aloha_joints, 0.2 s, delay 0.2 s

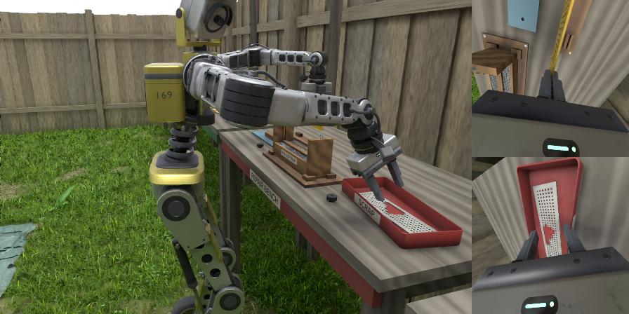R joints 77 83 -88 111 68 -55 -66, 466 -394 84, 49 0 -87, -85 -21 -48, 50. L joints 100 44 -99 88 -83 88 -37, 499 234 152, 0 0 -100, 99 17 0, 2. Torso joints 436. Base. Camera 16 -1108 404, 11 95 -30, 99 -12 0
[1.754, 0.771, -1.733, 1.535, -1.443, 1.539, -0.652, 0.02, 1.349, 1.443, -1.543, 1.943, 1.180, -0.967, -1.157, 0.45, 0.436, 0.000, 0.000, 0.000]

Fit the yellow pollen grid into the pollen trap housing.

[1.819, 0.581, -1.670, 1.679, -1.361, 1.587, -0.315, 0.00, 1.494, 1.306, -1.635, 2.015, 1.298, -1.243, -1.504, 0.45, 0.436, 0.000, 0.000, 0.000]
